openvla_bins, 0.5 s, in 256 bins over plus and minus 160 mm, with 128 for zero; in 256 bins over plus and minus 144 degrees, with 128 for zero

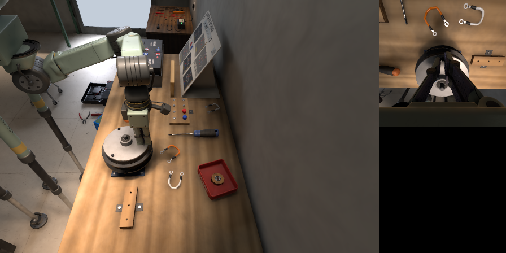R -147 38 661, -6 68 73, 8 73 -68, 8. Camera 636, 7 -68 -73

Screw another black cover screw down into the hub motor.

131 125 130 124 166 169 12
